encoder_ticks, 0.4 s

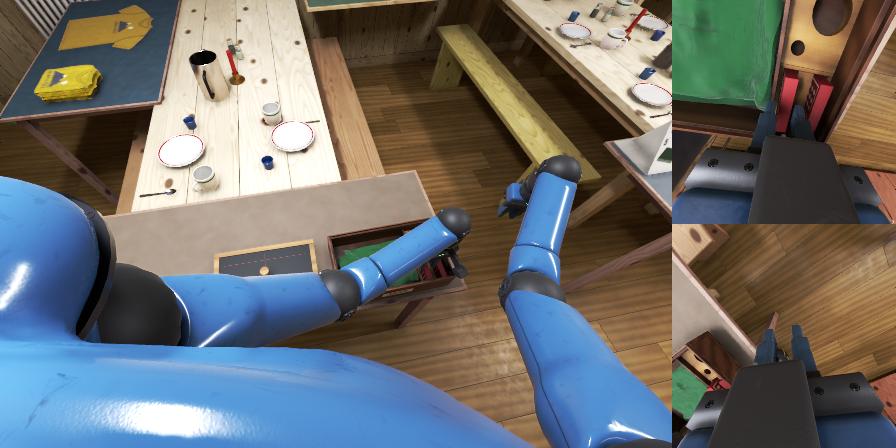R joints 11 40 60 3 -90 -16, 688 -327 162, 17 1 -98, 8 -100 0, 22. L joints -40 32 61 0 -93 69, 493 -136 90, 0 0 -100, 49 -87 0, 22. Torso joints 723. Base. Camera 96 19 867, 49 15 -86, 29 -96 0
2177,2502,2725,2079,1027,1867,22,1588,2410,2747,2048,988,2838,22,723,0,0,2048

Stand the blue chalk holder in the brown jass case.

2177,2502,2725,2078,1027,1867,22,1633,2322,2971,2041,852,2780,42,723,0,0,2048
